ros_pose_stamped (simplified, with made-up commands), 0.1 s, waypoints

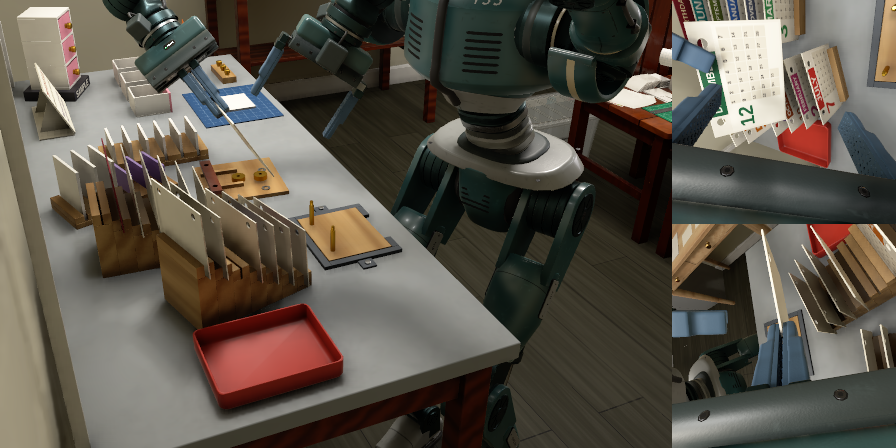R 481 -147 1052, -12 73 -67, 79 -33 -51, 1. L 409 -64 1051, 48 -28 -83, -57 62 -54, 110. Base. Camera 1125 682 1464, -63 -59 -51, -68 73 0
right_pose: {position: {x: 0.4811, y: -0.1471, z: 1.0520}, orientation: {x: -0.806, y: -0.429, z: -0.128, w: 0.386}}
right_gripper: {position: 0.0014}
left_pose: {position: {x: 0.4088, y: -0.0644, z: 1.0514}, orientation: {x: -0.371, y: 0.881, z: -0.233, w: 0.177}}
left_gripper: {position: 0.1100}
base: {forward: 0.0000, left: 0.0000, turn_left: 0.000}

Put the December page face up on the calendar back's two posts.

right_pose: {position: {x: 0.4570, y: -0.1638, z: 1.0301}, orientation: {x: -0.819, y: -0.358, z: -0.072, w: 0.443}}
right_gripper: {position: 0.0000}
left_pose: {position: {x: 0.4121, y: -0.1028, z: 1.0337}, orientation: {x: -0.443, y: 0.820, z: -0.311, w: 0.187}}
base: {forward: 0.0001, left: 0.0000, turn_left: 0.000}
